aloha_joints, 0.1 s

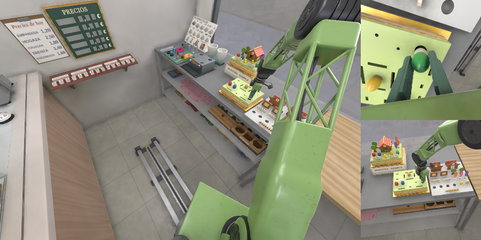R joints -8 49 92 0 39 94, 931 120 76, 0 0 -100, -100 -6 0, 28. Torso joints 664. Camera 6 230 761, 54 29 -79, 47 -88 0
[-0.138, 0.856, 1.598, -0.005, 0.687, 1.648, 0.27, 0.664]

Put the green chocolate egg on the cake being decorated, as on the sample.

[-0.138, 0.865, 1.601, -0.005, 0.675, 1.648, 0.25, 0.664]
